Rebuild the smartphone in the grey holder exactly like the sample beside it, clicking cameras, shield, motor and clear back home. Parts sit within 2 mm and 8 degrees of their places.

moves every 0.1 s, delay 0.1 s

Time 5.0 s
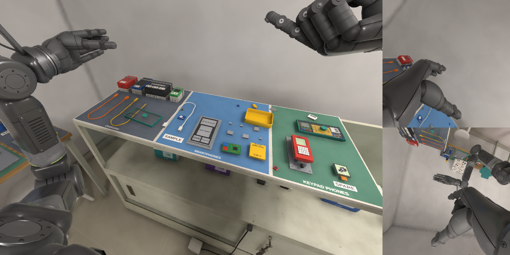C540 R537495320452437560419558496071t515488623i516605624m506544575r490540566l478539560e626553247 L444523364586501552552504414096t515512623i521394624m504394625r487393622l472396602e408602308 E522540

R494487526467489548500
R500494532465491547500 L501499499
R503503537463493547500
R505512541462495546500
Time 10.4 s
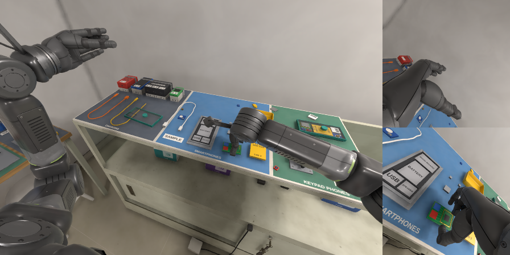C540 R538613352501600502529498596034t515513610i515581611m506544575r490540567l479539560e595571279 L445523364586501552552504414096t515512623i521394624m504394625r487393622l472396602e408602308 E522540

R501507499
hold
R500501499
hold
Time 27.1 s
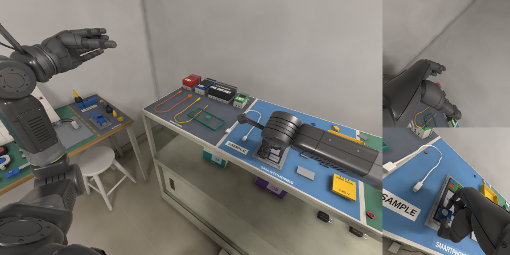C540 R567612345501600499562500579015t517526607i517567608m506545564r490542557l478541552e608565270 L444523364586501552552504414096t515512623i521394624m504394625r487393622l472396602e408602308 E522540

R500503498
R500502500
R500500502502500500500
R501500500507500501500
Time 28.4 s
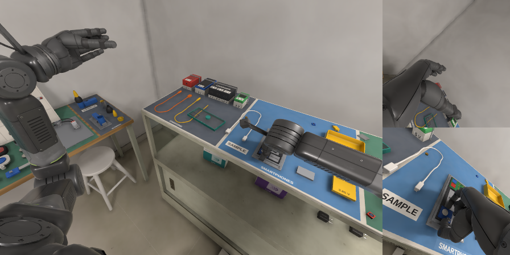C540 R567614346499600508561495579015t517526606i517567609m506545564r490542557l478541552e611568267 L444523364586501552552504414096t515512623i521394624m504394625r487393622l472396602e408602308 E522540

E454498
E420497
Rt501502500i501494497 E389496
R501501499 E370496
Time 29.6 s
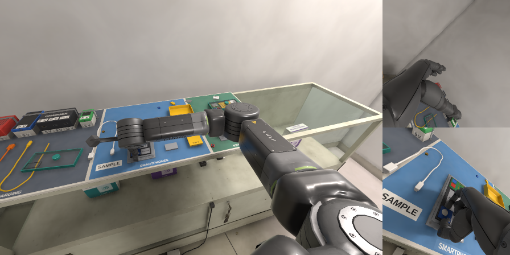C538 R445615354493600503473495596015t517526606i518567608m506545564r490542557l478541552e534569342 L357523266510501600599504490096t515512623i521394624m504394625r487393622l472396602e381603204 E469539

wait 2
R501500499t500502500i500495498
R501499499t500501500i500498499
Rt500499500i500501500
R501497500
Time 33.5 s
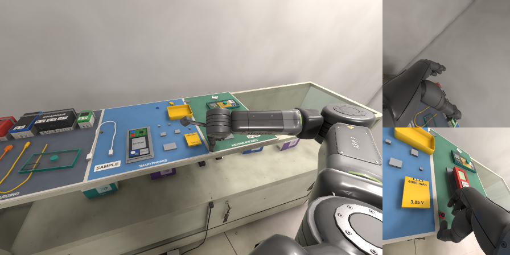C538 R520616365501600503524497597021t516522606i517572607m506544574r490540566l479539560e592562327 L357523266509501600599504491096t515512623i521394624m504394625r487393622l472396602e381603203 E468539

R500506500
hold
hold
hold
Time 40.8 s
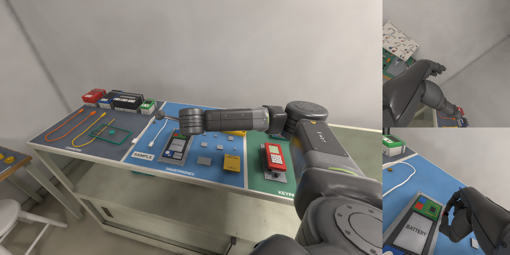C538 R494607375493598520524483595003t518533607i519557609m506545564r490543557l478541552e570565338 L357523266509501600599504491096t515512623i521394624m504394625r487393622l472396602e381603203 E468539

R465503514488500495500
R476506510488500495500
R487508506491500496500
R495508502
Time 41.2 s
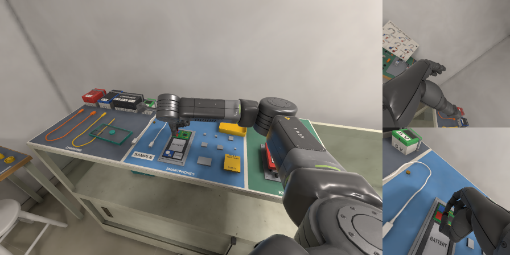C539 R483610379500600504524496597003t518533607i519557609m506545564r490543557l478541552e557565342 L357524266509501600599504491096t515512623i521394624m504394625r487393622l472396602e381603203 E468539

R500506500499500500500
R502503499
R502500500500500500500
hold
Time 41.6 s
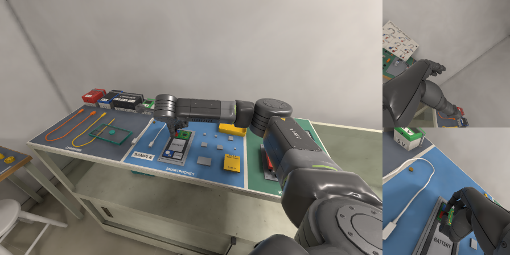C539 R483611379501600503524497597003t518533607i519557609m506545564r490543557l478541552e555566342 L357523266509501600599504491096t515512623i521394624m504394625r487393622l472396602e381603203 E468539

hold
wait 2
R502499499
hold
R502499499
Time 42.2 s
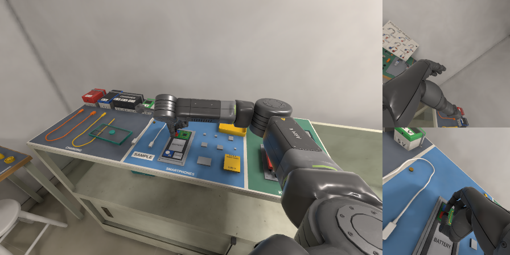C539 R483611379501600503524497597003t518533607i519557609m506545564r490543557l478541552e556566342 L357523266509501600599504491096t515512623i521394624m504394625r487393622l472396602e381603203 E468539

hold
hold
hold
R501501500501500504500
R502502500501500508500
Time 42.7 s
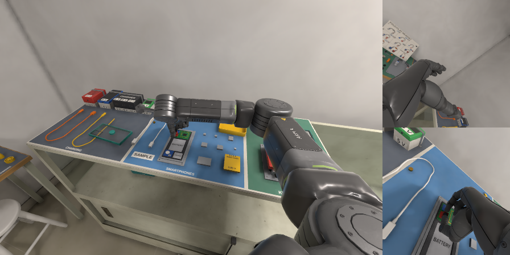C539 R483612379499600503524497597003t518533607i519557609m506545564r490543557l478541552e556566342 L357524266509501600599504491096t515512623i521394624m504394625r487393622l472396602e381603203 E468539

R503503500502500510500
R503504501502500509500
R502506500501499506500
R501507500
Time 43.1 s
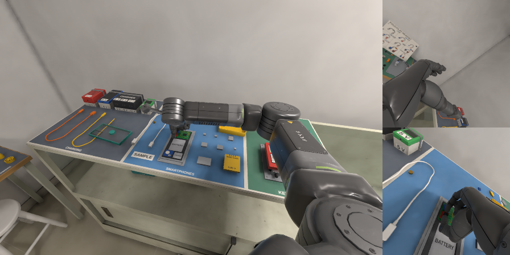C538 R483614379487599505524498597003t518533607i519557609m506545564r490543557l478541552e562568340 L357523266509501600599504491096t515512623i521394624m504394625r487393622l472396602e381603203 E468539

R500508499
R500509499
hold
hold
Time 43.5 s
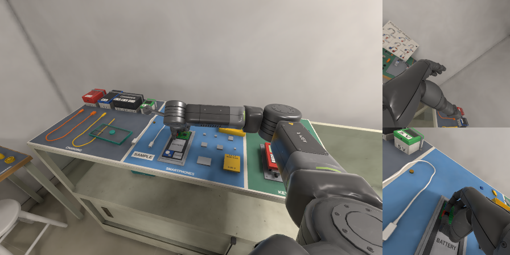C538 R483615380486599506524498597002t518534606i519557608m506545564r490543557l478541552e562569341 L357523266509500600599504491096t515512623i521394624m504394625r487393622l472396602e381603204 E468539

R502503500
R502500500t498501500
R502499500
R501498500
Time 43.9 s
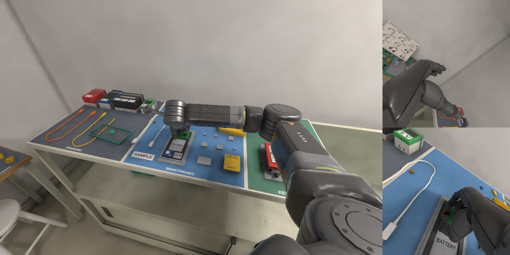C538 R483614379487599505523498597002t518534606i519557609m506545564r490543557l478541552e562569340 L357523266509501600599504491096t515512623i521394624m504394625r487393622l472396602e381603203 E468539

hold
hold
hold
R501496500
R501493500e500494501
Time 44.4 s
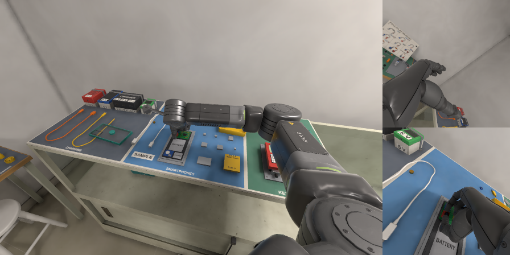C538 R483614379487599505523498597002t517533606i519557609m506545564r490543557l478541552e562569340 L357523266509501600599504491096t515512623i521394624m504394625r487393622l472396602e381603203 E468539

hold
hold
hold
R501500499497505498500t500502498i500495497
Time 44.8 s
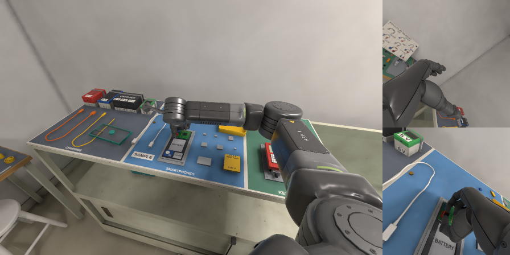C539 R483613379487599505524498597002t517533607i519556608m506545564r490543557l478541552e562567340 L357523266509501600599504491096t515512623i521394624m504394625r487393622l472396602e381603203 E468539

R501502499494508497500
R500505499495507498500
R501508499
R501509499
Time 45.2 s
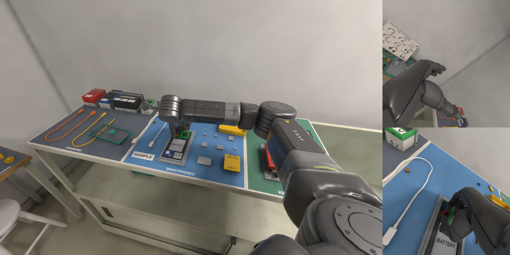C539 R483614379490599500532503595002t517533607i519556607m506545564r490543557l478541552e559568341 L357523266509501600599504491096t515512623i521394624m504394625r487393622l472396602e381603203 E468539

R501509499
hold
hold
R501506500i501495500
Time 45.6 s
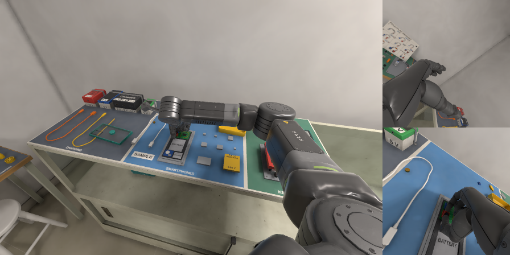C538 R483614379489599501532503595002t517533606i519557607m506545564r490543557l478541552e558568342 L357523266509500600599504491096t515512623i521394624m504394625r487393622l472396602e381603204 E468539

R502503500
R502501500
R501500500
hold
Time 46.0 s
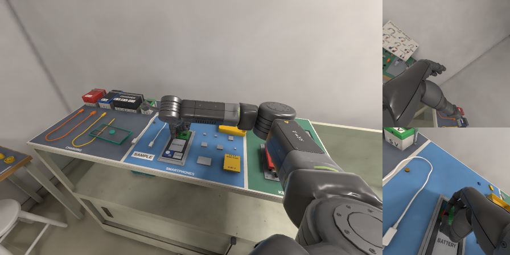C538 R483614379490599500532503595002t517533607i519556608m506545564r490543557l478541552e558568341 L357523266509501600599504491096t515512623i521394624m504394625r487393622l472396602e381603203 E468539

hold
hold
R501499499t500501499i500498499
R501498499t500500499i500499500
Rt500499500i500501500
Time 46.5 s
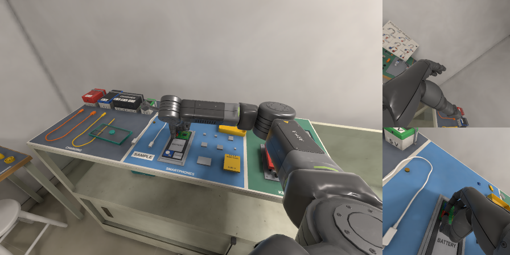C539 R483614379490599500532503595002t517533607i519556608m506545564r490543557l478541552e558568341 L357523266509501600599504491096t515512623i521394624m504394625r487393622l472396602e381603203 E468539

R501497500t500498500i500502500
R501493500t500497500i500503500
R501489500500500499500t500497500i500503500
R502490502502500495500t500494501i499509500m500499504r500500503l500500502
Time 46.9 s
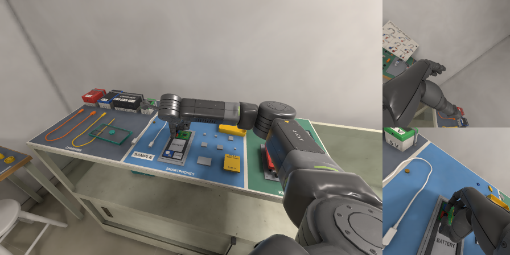C539 R483612379490600500532503595007t517530607i519559608m506545564r490543557l478541552e558567341 L357523266509501600599504491096t515512623i521394624m504394625r487393622l472396602e381603203 E468539

R502494504503500492500t500497499m500500506r500500504
R503499507503500492500i499506499m500500506r500500504l501499505
R503501509503500493500t500501499m500500506r500498506
R504504506m500499504r500498504l500499504
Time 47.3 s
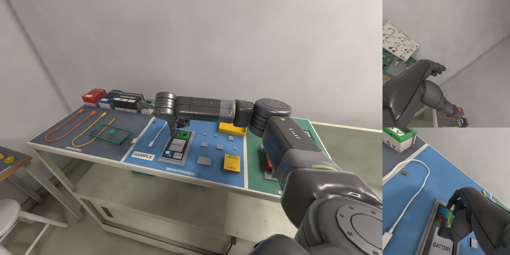C539 R484611382502600504531495595013t517527606i518567608m506544572r490541563l479540557e554566342 L357523266509501600599504491096t515512623i521394624m504394625r487393622l472396602e381603203 E468539

R502505502r500498503l500499502
R502507499m500500501r500500502
R501508499r500500501l500500501e500500500
R501509499
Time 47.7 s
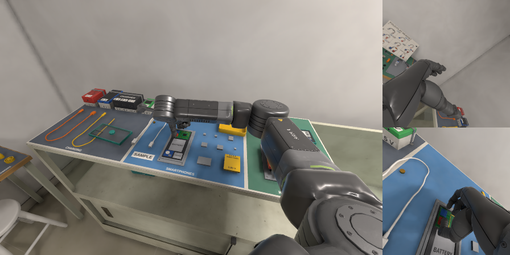C538 R484614383502600505531495595012t517528605i518567607m506544574r490541566l478539559e554566342 L357523266509501600599504491096t515512623i521394624m504394625r487393622l472396602e381603203 E468539

R501511500
R502513500
R502515501t501498503
Rt501496505
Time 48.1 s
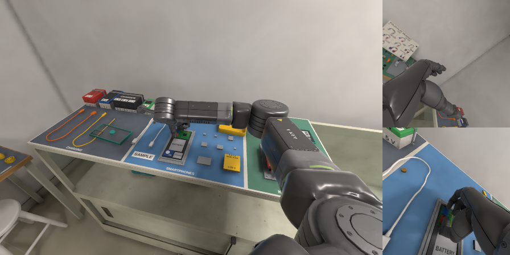C538 R484615383501600505531495595010t516530602i518567607m506544574r490541566l478539559e554567343 L357523266509500600599504491096t515512623i521394624m504394625r487393622l472396602e381603204 E468539

Rt502495506
R503514502t502495507
R503513502t502494507
R503508501t503494508
R503503501t503493508
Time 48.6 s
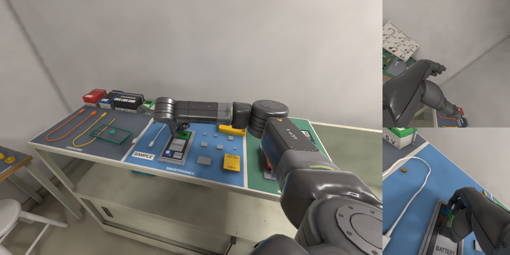C538 R484614383501600505531495595010t516530603i518567607m506544574r490541566l478539559e554567343 L357523266509500600599505491096t515512623i521394624m504394625r487393622l472396602e381603204 E468539

R502501501t503493507
R501500500t502493506
R501500499
hold
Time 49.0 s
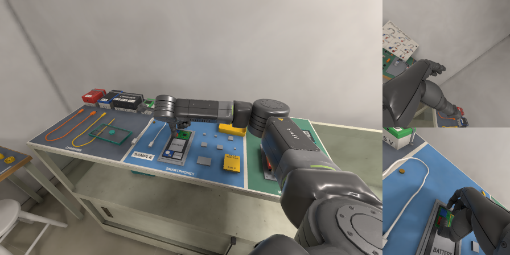C539 R485613383502600505532495595013t518527609i518567607m506544574r490541566l478539559e554566342 L357523266509501600599504491096t515512623i521394624m504394625r487393622l472396602e381603203 E468539

Rt500494502
hold
Rt500495501
hold
R500501498t499497500
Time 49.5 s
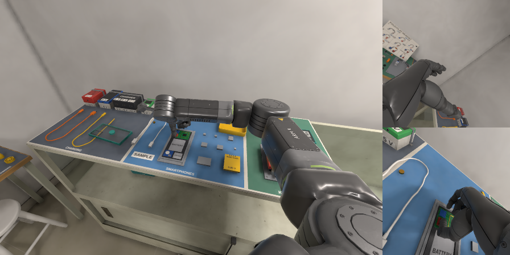C539 R485613383502600505532495595014t518526608i518567607m506544574r490541566l478539559e554566342 L357523266509501600599504491096t515512623i521394624m504394625r487393622l472396602e381603203 E468539

R500499498
R500500498
R500505498t499499499
R500509499
R501511499t500500499
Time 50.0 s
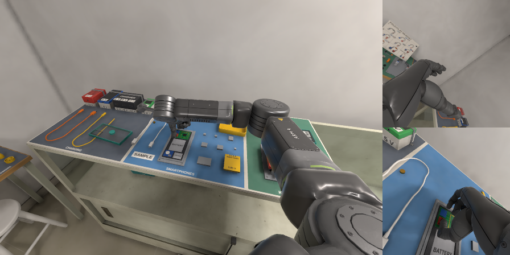C538 R484613382502600505532495595015t517525607i518567607m506544574r490541566l478539559e554567342 L357523266509501600599504491096t515512623i521394624m504394625r487393622l472396602e381603203 E468539

R502513500t501500501
R502515500499500500500t501501501
R503517501
R503520502
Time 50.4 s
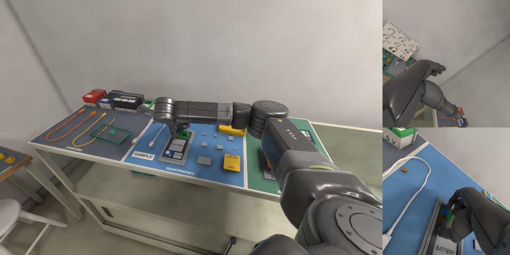C538 R484615383501600504531495595012t516528602i518567607m506544574r490541566l478539559e554568343 L357523266509500600599504491096t515512623i521394624m504394625r487393622l472396602e381603204 E468539

R504521504t502498505
hold
Rt503496507
R504519504t503495508i499499501
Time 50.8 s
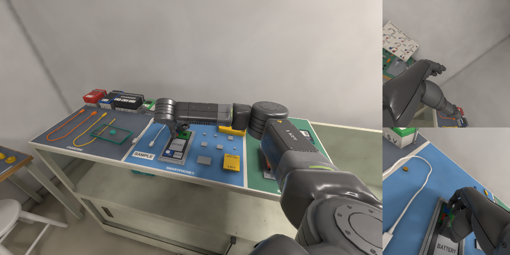C538 R484615383500600505531495595010t516530600i518567607m506544574r490541566l478539559e554568344 L357523266509500600599505491096t515512623i521394624m504394625r487393622l472396602e381603205 E468539

R504515504
R504508504t504494508
R504502503
R503499502t504494507e499494501
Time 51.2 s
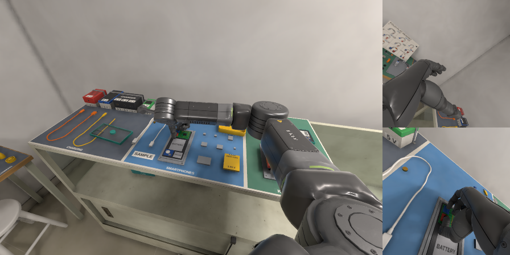C538 R484614383501600504531496595012t517528603i517566608m506544574r490541566l478539559e554567343 L357523267509500600599505491096t515512623i521394624m504394625r487393622l472396602e381603205 E468539

R501498501e498494501
Rt502496504e500499500
Rt502498503
Rt501498502
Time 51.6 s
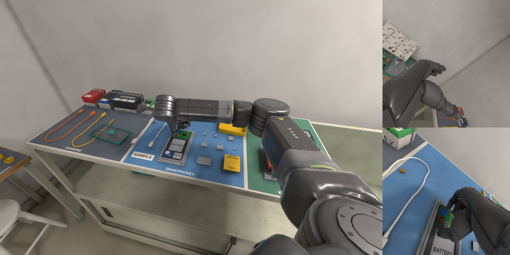C538 R484613382501600504531496595014t519526608i517566608m506544574r490541566l478539559e554566342 L357523266509501600599504491096t515512623i521394624m504394625r487393622l472396602e381603203 E468539

Rt501498502
R501501500t499499500i500499500
R502494500501500500500t499503498i500497499m500500499l501500499
R505488503502499500500t499501499i500499500m500500501l501500500
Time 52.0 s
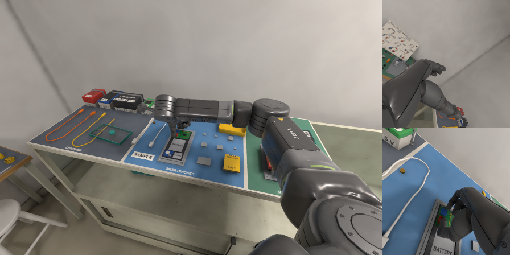C538 R485613382502600504531496595013t518526608i517565608m506544574r490541566l478539559e554566342 L357523266509501600599504491096t515512623i521394624m504394625r487393622l472396602e381603203 E468539

R515486512505497502500t499502499m500500501
R527491521508495504500i500501500m500500501
R536496527512494505500
R538498530514492505500e545499487
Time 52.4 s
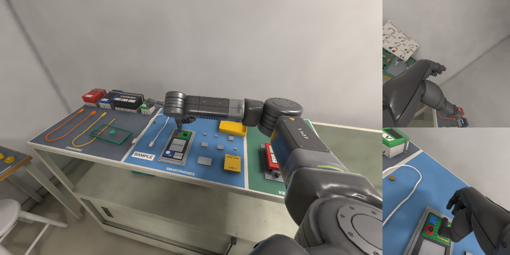C539 R495609392496598517525484596011t517528607i518566608m506544574r490541566l479539559e566565340 L357523266509501600599504491096t515512623i521394624m504394625r487393622l472396602e381603203 E468539

R538499531514492503500e544497485
R538500531512492501500
R537500532507492498500
R537500533501492496500
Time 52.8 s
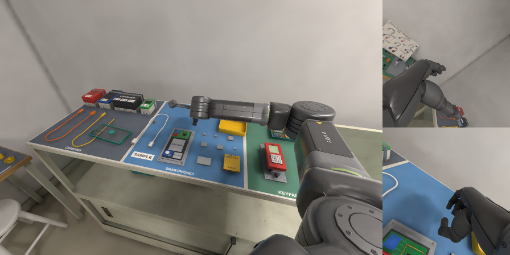C539 R508609404493595529515472595011t517528607i518566608m506544574r490541566l479539559e581564334 L357523266509501600599505491096t515512623i521394624m504394625r487393622l472396602e380603203 E468539

R536500534495492495500
R536501535490492494500
R532501532486492494500
R527502527485493496500e490493506
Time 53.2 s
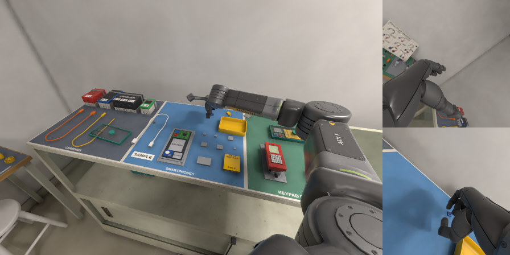C539 R524610419498599513500487599011t517528607i518566608m506544574r490541566l479539559e583562333 L357523266509501600599505491096t515512623i521394624m504394625r487393622l472396602e380603203 E468539

R518505519488494497500e488493507
R510507510492496498500e490499505
R504506503496498499500e494502503
R501504500
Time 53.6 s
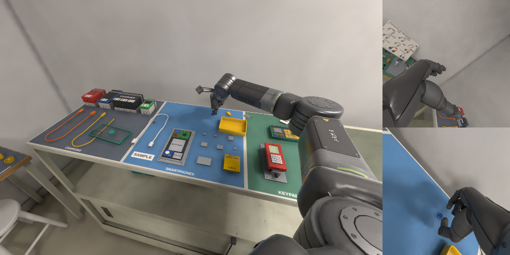C539 R528613422500600503496497600011t517528607i518566608m506544574r490541566l479539559e580561334 L357523266509501600599504491096t515512623i521394624m504394625r487393622l472396602e381603203 E468539

R500503499
R501502499500500500500
hold
R500499499
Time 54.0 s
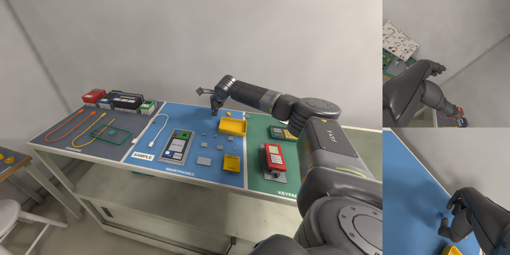C539 R528614422500600503496497600011t517528607i518566608m506544574r490541566l479539559e579562335 L357524266509501600599504491096t515512623i521394624m504394625r487393622l472396602e381603203 E468539

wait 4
R499499499
hold
hold
hold
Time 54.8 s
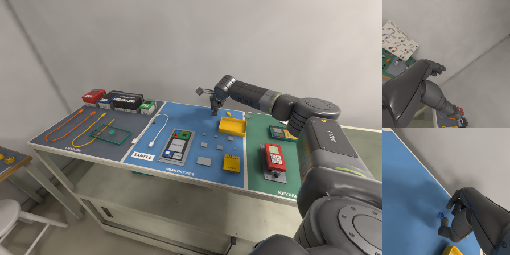C539 R528614422500600503496497600011t517528607i518566608m506544574r490541566l479539559e579562335 L357524266509501600599504491096t515512623i521394624m504394625r487393622l472396602e381603203 E468539

R500504498
R500510499
R501511499
R501507499
hold
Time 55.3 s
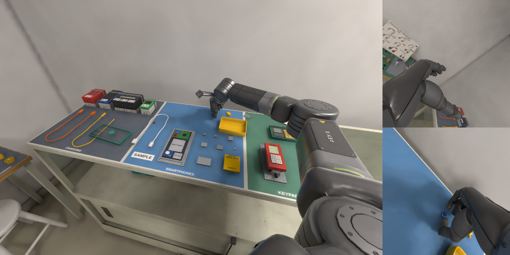C539 R528618422500600503495497600011t517528607i518566608m506544574r490541566l479539559e579563335 L357524266509501600599504491096t515512623i521394624m504394625r487393622l472396602e381603203 E468539

R500500499
hold
hold
Rt500505500i500495500
hold
